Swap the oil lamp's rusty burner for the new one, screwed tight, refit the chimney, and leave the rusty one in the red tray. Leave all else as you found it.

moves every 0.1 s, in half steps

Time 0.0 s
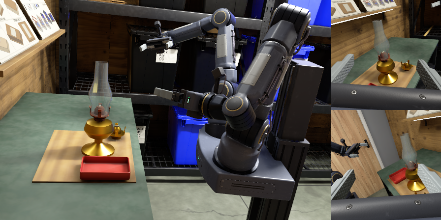C518 R489546597478507403406525523110e566510622 L507562470430507571570524567110e584503473

R503498500 L503500500
R503492500 L503494500
R501480498e500482500 L501478498e502482501
R501464498e500464500 L501462498e500464500
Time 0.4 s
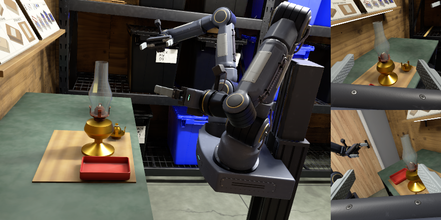C518 R489543597478507403406525523110e566509622 L507558470430507571570524567110e584502473

R501454498e500454500 L501454498e500454500
R503456500e500458500 L503458500e500458500
R502464501e499460502 L502464501e497460495
R502482501
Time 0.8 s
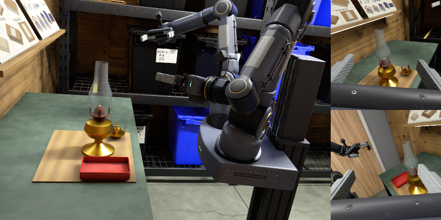C518 R490535597478507403406525523110e566500622 L507550471430507571570524567110e584493473

L501496498
hold
hold
hold
B500500501
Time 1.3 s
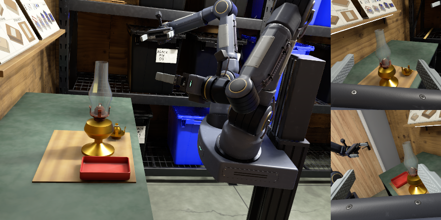C518 R489535597478507403406525523110e566499622 L507551470430507571570524567110e584492473

B501501510
B504503527
B507504544
B508505551
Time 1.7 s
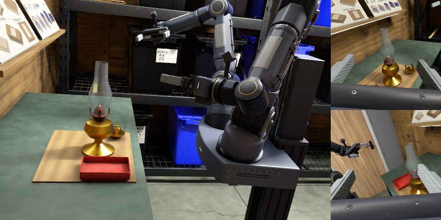C518 R486535591484507402405525518110e558499619 L510550466426507567566524571110e587492471

B507505549
B505504538
B502502518
hold
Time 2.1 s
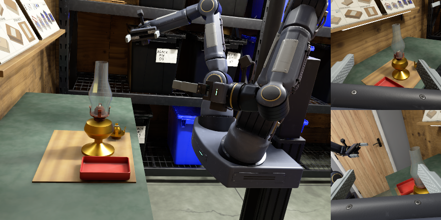C518 R476535575496507400403525506110e547499614 L516551454418507557557524579110e591492470

hold
hold
hold
R498498480499506502500 L490510512496504502500
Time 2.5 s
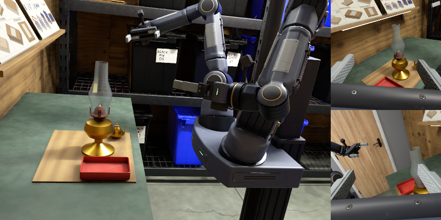C518 R476535575496507400403525505110e547499614 L516551454418507557557524579110e591492470

R493498461497514500500 L477522525493510505500
R488498436496524502500 L461542538494512511500
R482498418496532502500 L451562548496510515500
R478498413496536502500 L450572549503506515500
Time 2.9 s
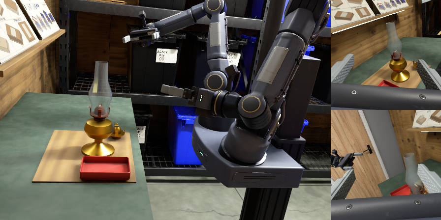C518 R473535563481504402405524520110e554497611 L508559462422504563561531573110e587494458

R476498416499538502500 L452578549509502515500
R477500424502536501500 L455578546514496514500
R477502430503536500500 L456578547517492511500
R477506440507536498500 L457578550519488508500
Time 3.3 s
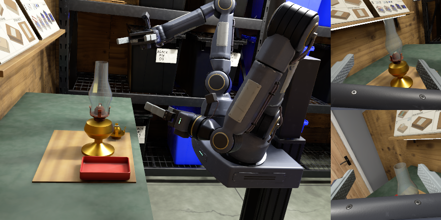C518 R469535548459504409412524541110e562495608 L499573470422492562557531576110e568507432

R477506445511536499500 L456580554519484505500
R477508458516534500500 L456574557517482501500
R478510467520532498500 L455572564518482497500
R479512478521530496500 L453564567518480491500
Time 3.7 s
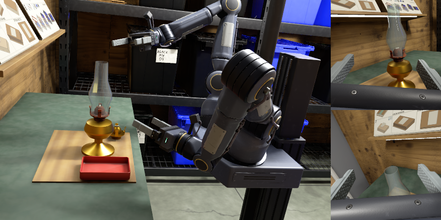C518 R462537537435513425427518566110e566495607 L488591484415481549546519587110e542536415

R483514486522528495500 L452558572516478487500
R487518494526524493500 L454554576513478484500
R488520496529520493500 L455548577510478482500
R493520497523514493500e488498493 L463534565505482481500
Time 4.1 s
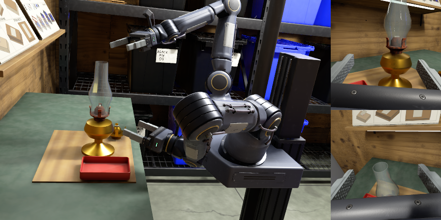C518 R459541535425527440440509579110e565495608 L479602497408485535535508594110e520561421

R497518497516510493500e492496488 L474520548503486484500
R498516499513510493500e487498494 L481514539501488486500
R498512493512508494500e478502505 L481514539501490486500
R498520483513508490500 L480514538501490486500
